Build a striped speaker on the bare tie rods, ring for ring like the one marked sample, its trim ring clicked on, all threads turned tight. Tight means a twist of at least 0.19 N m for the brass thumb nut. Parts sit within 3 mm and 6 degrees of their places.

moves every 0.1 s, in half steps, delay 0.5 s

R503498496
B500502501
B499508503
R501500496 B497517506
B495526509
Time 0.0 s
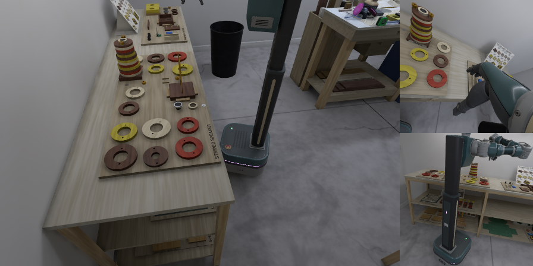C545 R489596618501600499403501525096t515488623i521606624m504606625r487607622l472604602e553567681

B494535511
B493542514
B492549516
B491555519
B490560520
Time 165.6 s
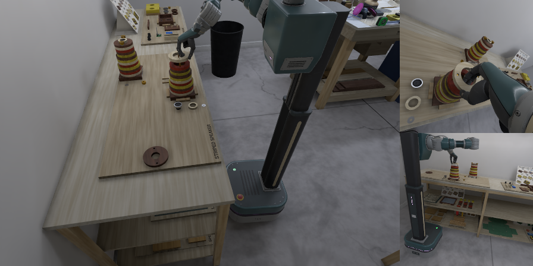C545 R484623501497600498407497537016t515531624i523563625m506563625r490543556l478541551e530564571

R504500501
R506500499
R505500495
R503502494
R503504496
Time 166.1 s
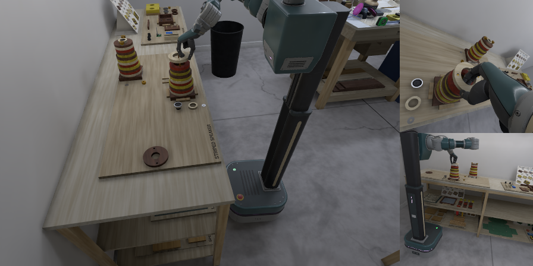C545 R483623501496600498407497537016t515531624i523563625m506563625r490543556l478541551e530564571

hold
R502500498
hold
hold
R502512498
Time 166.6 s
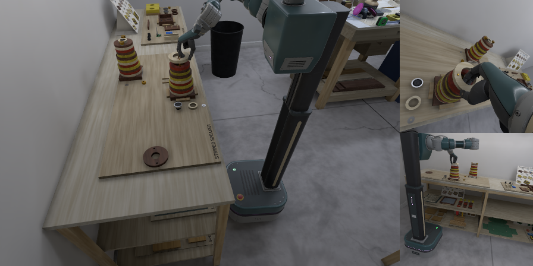C545 R484624501496600498407497537016t515531624i523563625m506563625r490543556l478541551e530564571

R502524498t502518494i499490497m499491496
R502526498t500506499i500497499m500497499e498506498
R502520498t500499500i500501500m500501500
R503510496t500499500m500501500
Rt500499500i500502500m500502500
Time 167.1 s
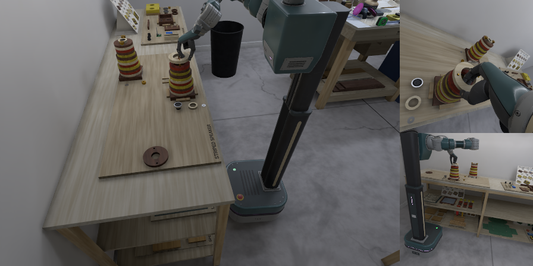C545 R484624501496600498407497537016t515531624i523563625m506563625r490543556l478541551e530564571

Rt500498500i500502500m500502500
Rt500494500i500506500m500506500r500499501l500499501
Rt500492500i500507500m500507500r500500503l501498503
Rr500499504l500498505
Rt500497500i501502500r500498507
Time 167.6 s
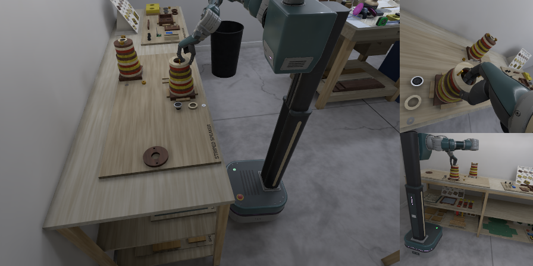C545 R484629501497600498407497537021t515529624i523565625m506565625r490543556l478541551e529566571

R502496498i501501500
R502478498r500499504l501500502
R502456498r500500502
R505438497r500500502l501500502
R504430499l500500502
R502438498
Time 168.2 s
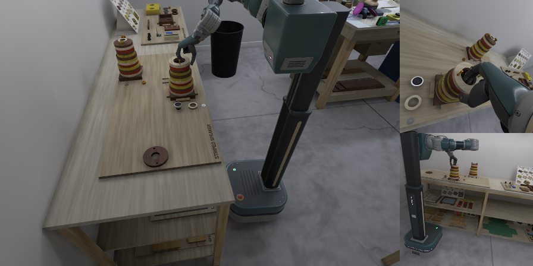C545 R484629501497600498407497537036t515521624i523572625m506572625r490541561l478539555e529566571

R502454498l500500502
R500476498
R500490498
hold
hold
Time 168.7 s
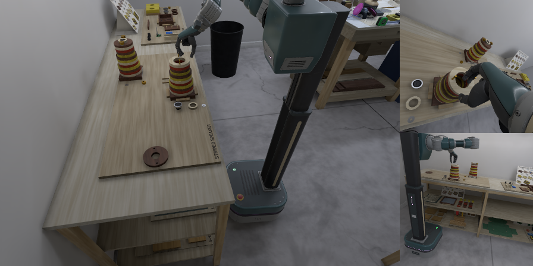C545 R484618501496600498407497537036t515521624i524573625m506572625r490540566l479539558e531562571

R505500497
Rt500497501i499505501m500496498
Rt500487502i497516502m499483487
Rt500475501i495525501m499473469
Rt501472498i495524498m500476460
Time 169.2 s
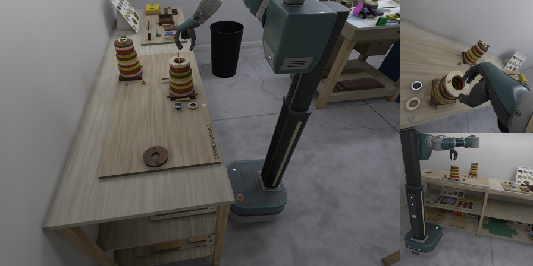C545 R483612501497600498407497537036t515521624i524573625m506572625r490540566l479539560e532560572

Rt501479497i494517496m501488466
Ri496508497
Rm501499493
Rm500500495
R501500492t500502501i500497501e499492496
